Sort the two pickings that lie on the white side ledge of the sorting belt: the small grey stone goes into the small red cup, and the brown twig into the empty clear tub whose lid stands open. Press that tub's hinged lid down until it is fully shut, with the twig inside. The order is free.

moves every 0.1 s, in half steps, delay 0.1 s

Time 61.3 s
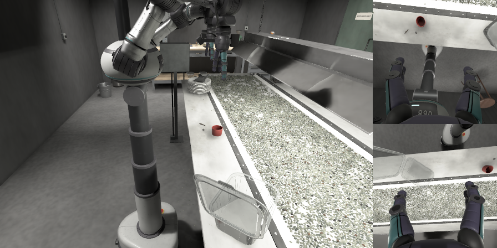C528 R523537394500600500494500600083t500450596i508549597m492549597e483487432 L524539472500600500506500400083t500550596i508451597m492451597e494502518

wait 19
R500502500 L500502500
R500512500e500512500 L500512500e500512500
R498524501e500524500 L498524501e500524500
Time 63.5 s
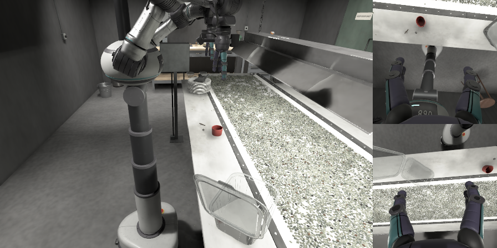C528 R523538394500600500494500600083t500450596i508549597m492549597e483487432 L524539472500600500506500400083t500550596i508451597m492451597e494503518

R498534501e498536501 L498534501e500536500
R500542500e500542500 L500542500e500542500
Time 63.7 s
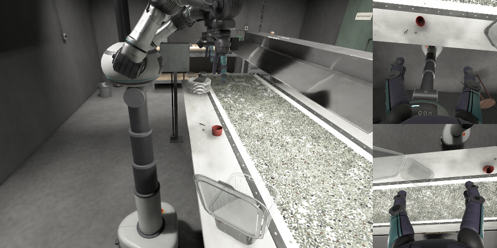C528 R523540394500600500494500600083t500450596i508549597m492549597e483490432 L524542472500600500506500400083t500550596i508451597m492451597e494505518

R500552500e502544499 L500552500e503546501
R500550500e502542499 L500550500e503544503
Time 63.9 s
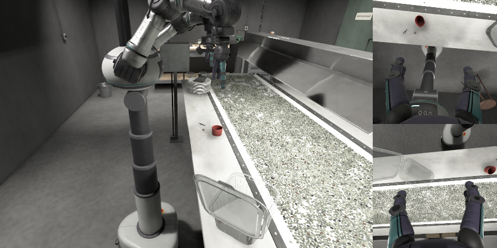C528 R523545394500600500494500600083t500450596i508549597m492549597e483494432 L524546472500600500506500400083t500550596i508451597m492451597e494510518

R500540500e500540500 L498540501e501540502
R498538501e500540500 L498538501e500540500
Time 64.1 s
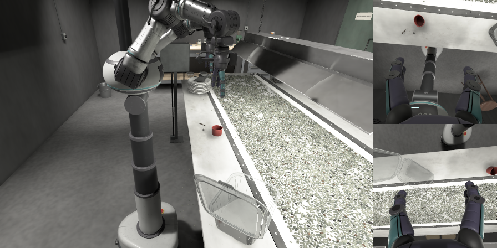C528 R523551394500600500494500600083t500450596i508549597m492549597e483499432 L524552472500600500506500400083t500550596i508451597m492451597e494514519

R498540501e500542500 L498540501e500540500
R500542500e500542500 L500542500e500542500
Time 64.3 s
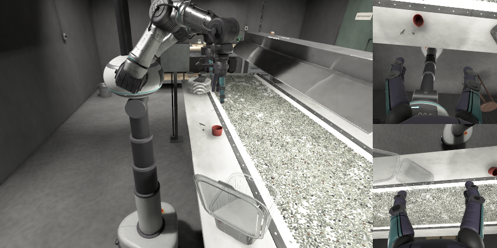C528 R523555394500600500494500600083t500450596i508549597m492549597e483503432 L524556472500600500506500400083t500550596i508451597m492451597e494519519

R500540500e500542500 L500540500e499542498
R498540501e500542500 L499540498e499542498
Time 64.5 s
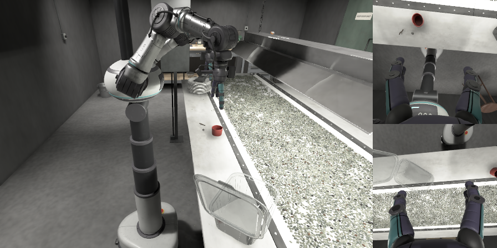C528 R523559394500600500494500600083t500450596i508549597m492549597e483507432 L524561472500600500506500400083t500550596i508451597m492451597e494523519

R498540501e500542500 L499540498e500542500
R500540500e500542500 L500540500e500542500
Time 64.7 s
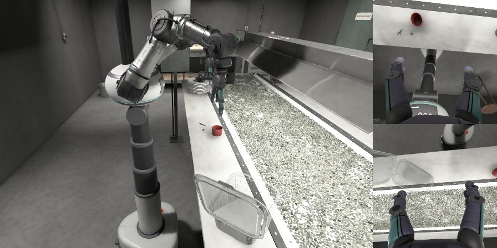C528 R523564394500600500494500600083t500450596i508549597m492549597e483512432 L524565472500600500506500400083t500550596i508451597m492451597e494528518

R500540500e500542500 L500540500e500542500
R500542500e500542500 L498542501e500542500
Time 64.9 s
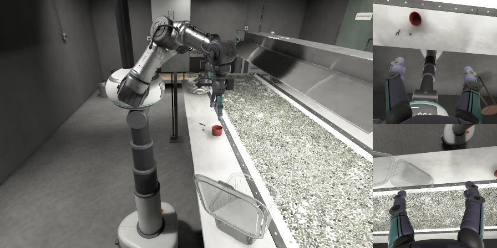C528 R523568394500600500494500600083t500450596i508549597m492549597e483517432 L524570472500600500506500400083t500550596i508451597m492451597e494532518

R498542501e500542500 L498542501e500542500
R498540501e500542500 L500540500e500542500
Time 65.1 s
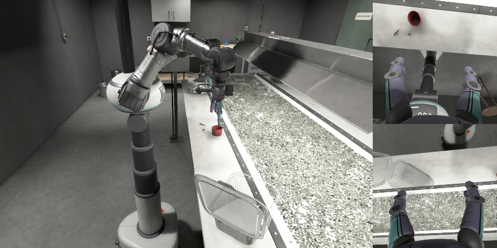C528 R523573394500600500494500600083t500450596i508549597m492549597e483521432 L524574472500600500506500400083t500550596i508451597m492451597e494537518

R500540500e500542500 L500540500e500540500
R500538500e500540500 L500538500e500540500
